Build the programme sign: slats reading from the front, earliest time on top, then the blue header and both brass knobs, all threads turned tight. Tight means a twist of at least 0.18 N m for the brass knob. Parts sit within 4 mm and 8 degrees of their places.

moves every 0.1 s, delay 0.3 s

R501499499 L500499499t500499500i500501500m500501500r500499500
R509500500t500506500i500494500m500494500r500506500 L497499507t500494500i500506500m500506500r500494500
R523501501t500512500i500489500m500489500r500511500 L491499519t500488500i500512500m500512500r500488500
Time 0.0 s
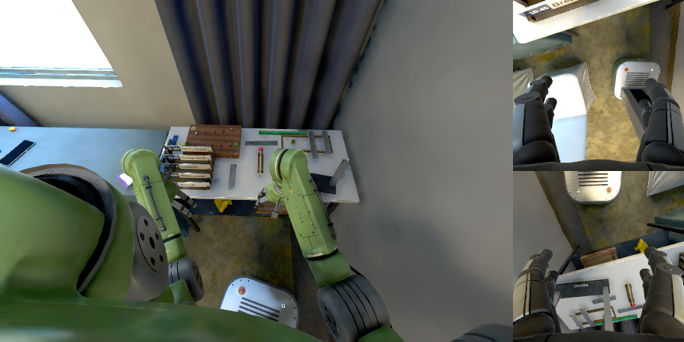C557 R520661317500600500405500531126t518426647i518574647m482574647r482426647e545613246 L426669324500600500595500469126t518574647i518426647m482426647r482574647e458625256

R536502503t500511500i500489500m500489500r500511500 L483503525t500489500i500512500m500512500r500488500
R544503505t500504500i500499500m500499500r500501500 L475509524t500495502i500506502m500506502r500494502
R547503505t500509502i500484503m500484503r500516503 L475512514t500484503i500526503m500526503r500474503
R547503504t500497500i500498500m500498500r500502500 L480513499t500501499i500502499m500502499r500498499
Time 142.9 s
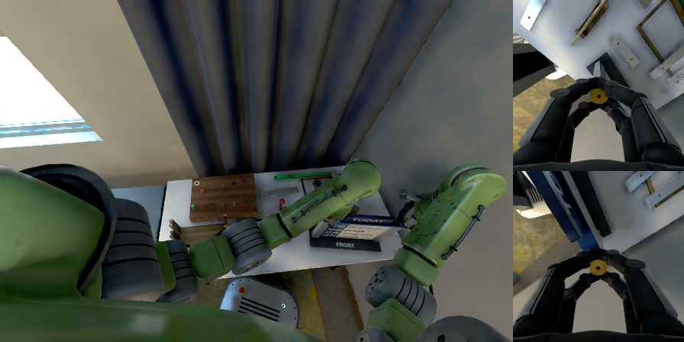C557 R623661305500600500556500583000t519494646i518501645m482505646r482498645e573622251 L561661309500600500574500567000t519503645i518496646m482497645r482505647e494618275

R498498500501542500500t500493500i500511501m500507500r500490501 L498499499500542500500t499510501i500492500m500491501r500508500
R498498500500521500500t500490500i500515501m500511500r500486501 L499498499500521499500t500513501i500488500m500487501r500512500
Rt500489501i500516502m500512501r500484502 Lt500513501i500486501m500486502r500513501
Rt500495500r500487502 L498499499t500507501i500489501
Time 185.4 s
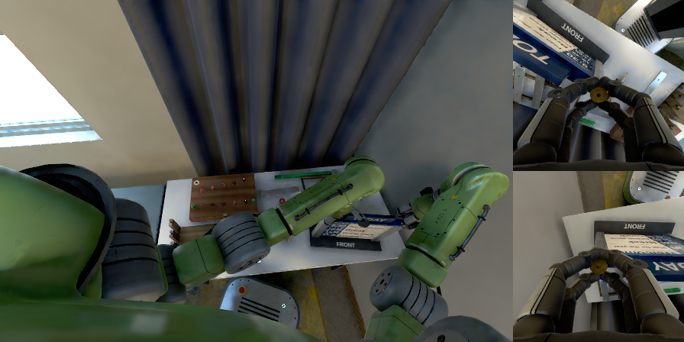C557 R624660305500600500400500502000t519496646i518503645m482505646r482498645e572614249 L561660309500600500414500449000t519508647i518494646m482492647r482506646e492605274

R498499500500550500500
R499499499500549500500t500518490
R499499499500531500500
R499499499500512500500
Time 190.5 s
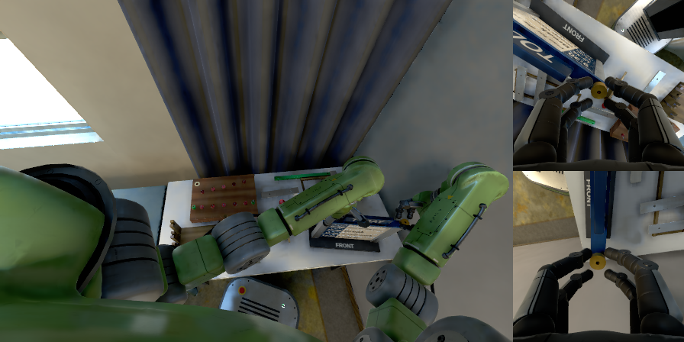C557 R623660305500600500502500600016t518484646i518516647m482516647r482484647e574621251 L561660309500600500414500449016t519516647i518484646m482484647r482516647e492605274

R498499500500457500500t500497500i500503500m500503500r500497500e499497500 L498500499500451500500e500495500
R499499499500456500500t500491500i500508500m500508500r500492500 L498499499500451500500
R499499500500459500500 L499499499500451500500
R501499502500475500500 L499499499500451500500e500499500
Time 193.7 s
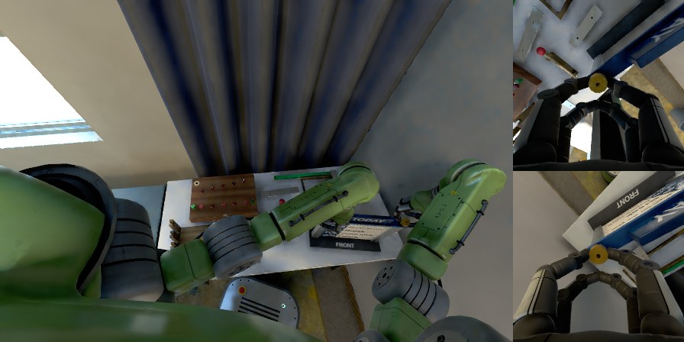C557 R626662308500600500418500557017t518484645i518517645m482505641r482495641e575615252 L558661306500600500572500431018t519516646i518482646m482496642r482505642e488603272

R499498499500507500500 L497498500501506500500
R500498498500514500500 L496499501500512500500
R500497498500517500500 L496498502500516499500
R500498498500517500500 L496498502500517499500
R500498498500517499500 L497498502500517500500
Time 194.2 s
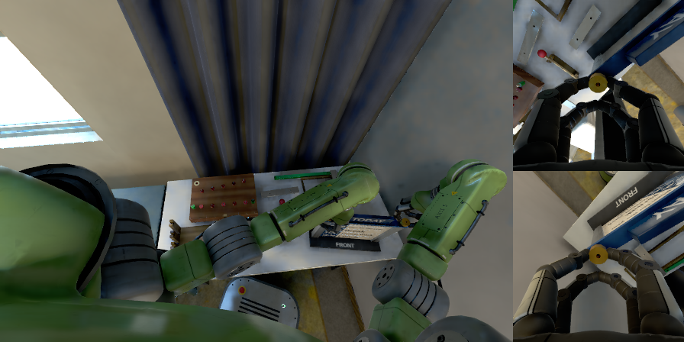C557 R626662308500600500422500563017t518484645i518517645m482505641r482495641e575615252 L557661306500600500568500426018t519516646i518482646m482496642r482505642e488603272

R500498498500517499500 L497498502500516500500
R500498498500517500500 L497498502500516500500
R500498498500517500500 L497499502501517500500
R500498498500517500500 L497499502501517499500
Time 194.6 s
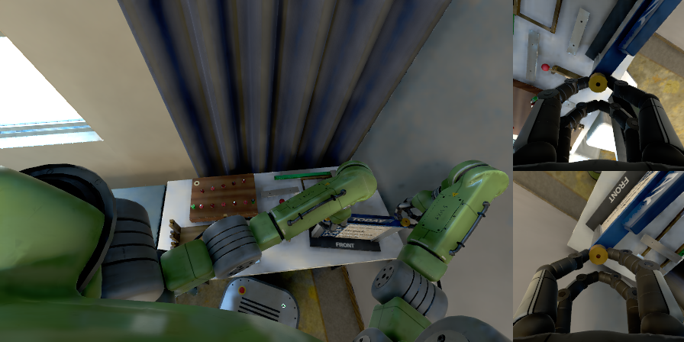C557 R627662307501600500440500580017t517483645i518517645m482505641r482495641e575616252 L557661307500600500547500412018t520516646i518482646m482496642r482505642e488604272

R500498497500518500500 L497498502500517499500
R500498497500518500500 L498498502500516500500t498465478i501548465
R500498497500518500500 L498498502500517500500
R499497497500518500500 L498498502500517500500
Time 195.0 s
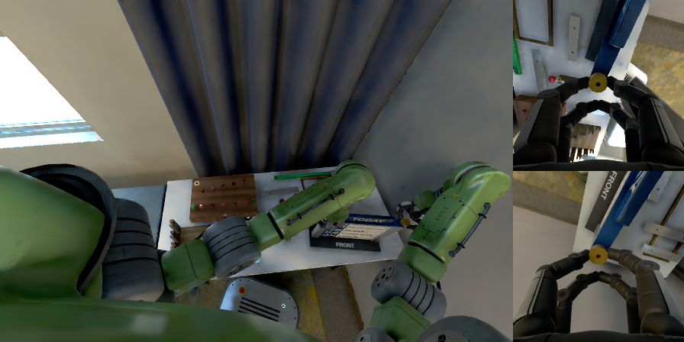C557 R627662307500600500461500592017t517483645i518517645m482505641r482495641e575618252 L556661308500600500524500403017t520516646i518482646m482496642r482505642e488605272

R499497497500516500500 L498498501500516500500
R500498498500511500500t503535479i499452466 L499498500500510500500
Ri499452466
Ri498452466 L499498499500501499500
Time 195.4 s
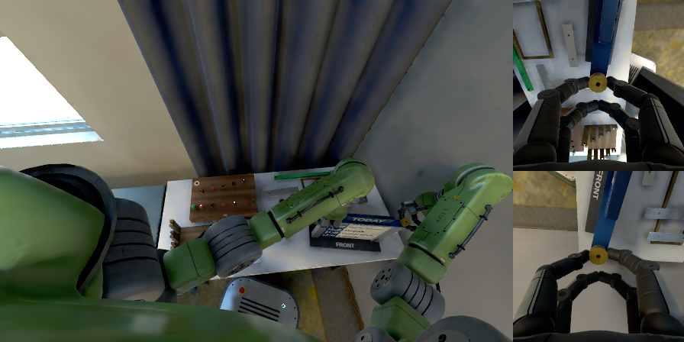C557 R627662305500600500485500599018t516483645i518517646m482505641r482495641e575619251 L556661309500600500500500400017t520515646i518482646m482496642r482505642e488606273

R499498500i498452466
Ri498452466 Lt498465479i501549465
R499498500500503500500i498452467 L499498499500502500500i501549464
R499497499500507500500i498452467 L499498500500507500500i501549464
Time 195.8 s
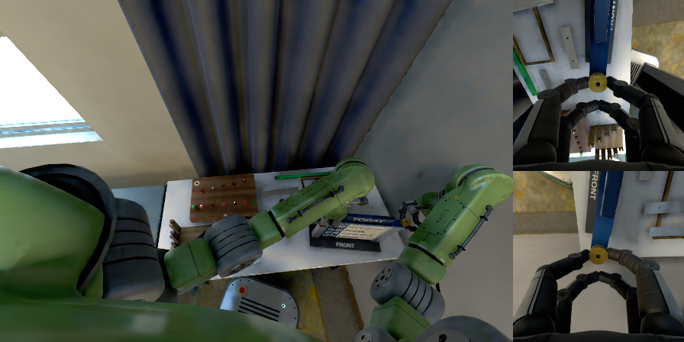C557 R628662305500600500490500599018t517483645i518517645m482505641r482495641e576619251 L556661309500600500495500400017t520515646i518482646m482496642r482505642e489606273

R499497498500512500500i498452467 L499498500500512499500i501548465
R499498498500515500500i498452466 L499498501500514499500i501548465
R499498498500515500500i498452466 L499498501500514500500i501549464
R499498498501511500500i497452466 L499498500500510500500i502549464
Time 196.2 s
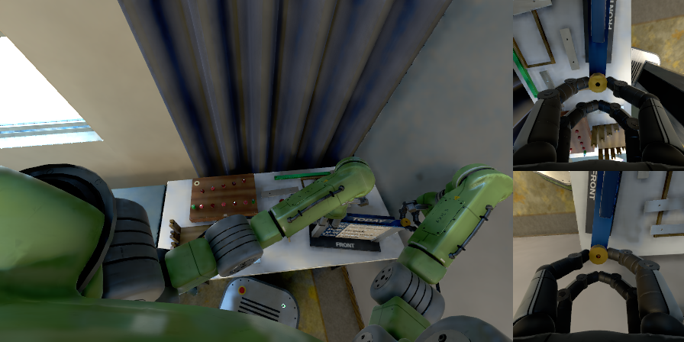C557 R628662305500600500495500600018t517483646i518517646m482505641r482495641e576619251 L556661310500600500489500401017t519515646i518482646m482496642r482505642e489606273

Ri497452466 Li502549464
Ri497452466 Li502549464
Ri497452466 Li502549464
Rt502528486i498461478m500473482r500527482 L498499498500502499500i502549464
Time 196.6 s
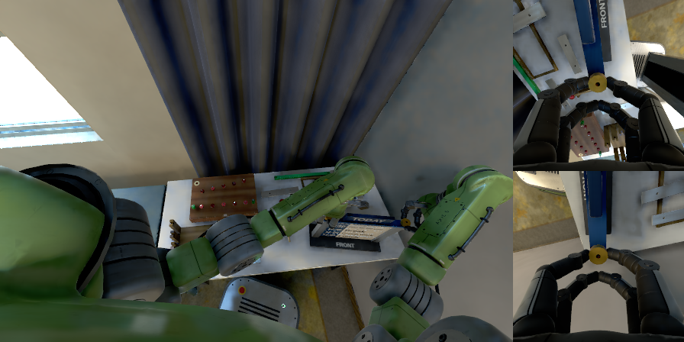C557 R628662304500600500510500599018t517483646i518517646m482505641r482495641e576620251 L557661310500600500474500403017t519515646i518482646m482496642r482505642e489607274

Rt501510496i499485495m500490495r500510495 L499499499500506499500i502549464
Rt500499500i500500501m500500501r500500501 L499498500500510500500i502549464
R498498500i500501500m500501500r500499500 L499498500500512500500i502549464
Ri500500499m500499499r500501499 L499499500500512500500i502549464
Ri500499499 L499498499500509499500t498466480i502549464
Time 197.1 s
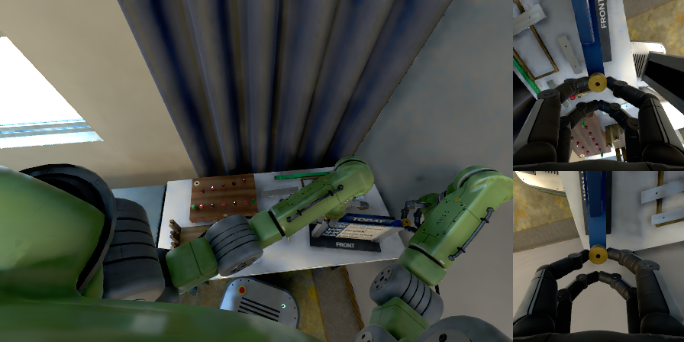C557 R628662304500600500511500599019t517482646i518517646m482505641r482495642e576620251 L557661311500600500472500404017t519515646i518482646m482496642r482505642e489607273

Li502549464
Rt501503499 Li502549464
Rt501504499 L499498498499501500500i502549464
Ri500498499 Li502549464
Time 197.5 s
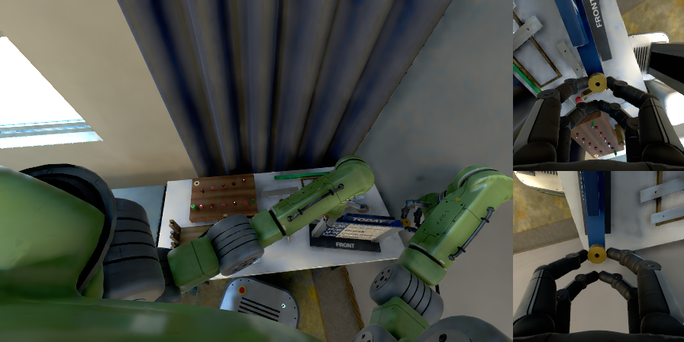C557 R628661304500600500512500599023t516480646i518519646m482507642r482493642e576620251 L557661311500600501458500409017t519515646i518482646m482496642r482505642e489608274

Rt501505498 Li502549464
Rt501502499i500501500m500502500r500499500 Lt499473486i502540476m500528481r500472481
Rt501497499i500506500m500511502r500488502 Lt500490496i501515494m500511495r500489495
Rt501495499i500507500m500514503r500486503 Lt500501500i500500501m500500501r500500501
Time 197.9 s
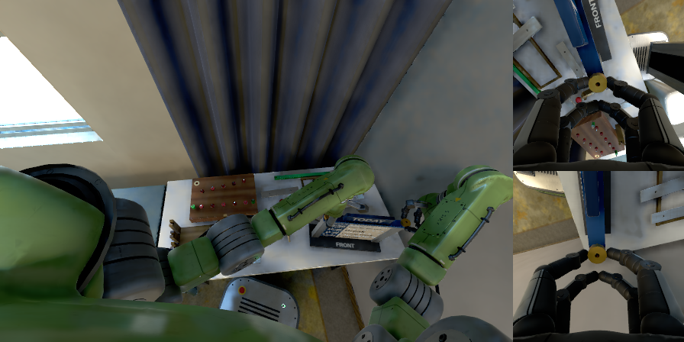C557 R628661304500600500512500599023t517480646i518519646m482507642r482493642e576620251 L557661311500600500458500409017t519515646i518482646m482496642r482505642e489607274

Rt502494499m500514503r500486503 Lt500501500i500499500m500499500r500501500
Rt501496501i500502501m500509503r500491503 Lt499502500i500499500m500499499r500501499
Rt500499501m500506502r500494502 L499500499t500502500i500499499m500499499r500501499
Rt500501501 Lt499506499i500496499m500493500r500507500
Lt499507500i500493499m500486502r500513502
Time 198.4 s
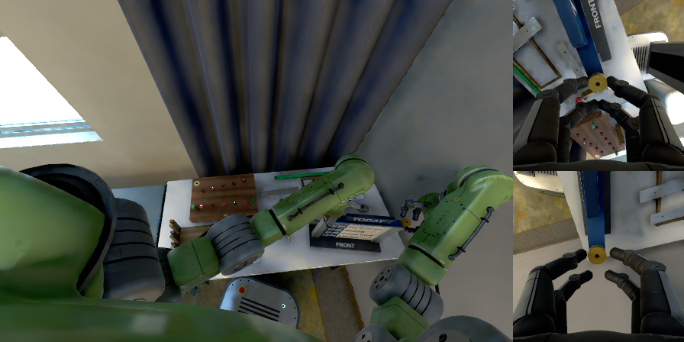C557 R628661304500600501512499599033t518475645i518525646m482519645r482481645e576620251 L557661311500600500458500409022t520517646i518480647m482494643r482507644e490607274

Lt499505500i500494500m500485503r500514503
Li500498500m500489503r500511503
Li500501500m500493502r500507502
Li500502500
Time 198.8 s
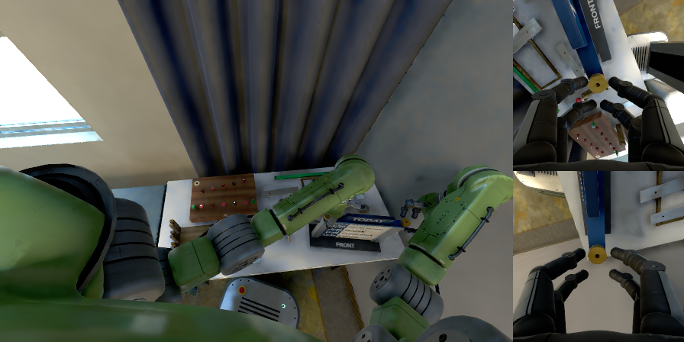C557 R628661304500600501512500599034t519475646i518525647m482524646r482476647e576620251 L557661311500600500457500410031t519523646i518476646m482488643r482513643e490607274

Lm500498501
hold
hold
hold
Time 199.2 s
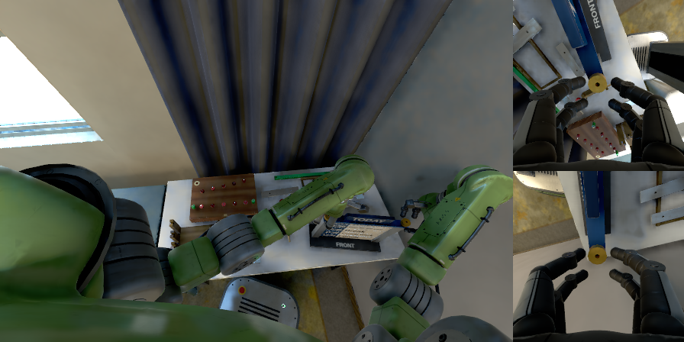C557 R628661304500600500512500599034t519475646i518525647m482524647r482475647e576620251 L557661311500600500457500410034t519525646i518475646m482475646r482524646e490607274

R499497499 L498497499
R499487499 L498487499e501499501
R498476498e502492501 L498476498e502494501
R498468491 L498468492
R498466484 L498466484
R497471482 L498471481
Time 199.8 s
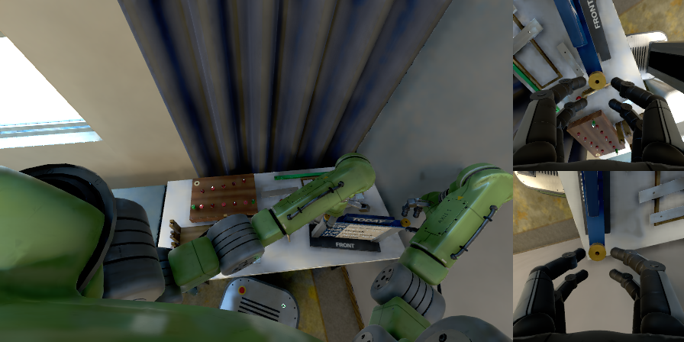C557 R628658304500600501512499599034t519475646i518525647m482524647r482475647e576620251 L557658311500600500457500410034t519525646i518475646m482475647r482524646e489608274

R497480483499500500500 L497480483
R497490490 L497491490
L499497497
hold
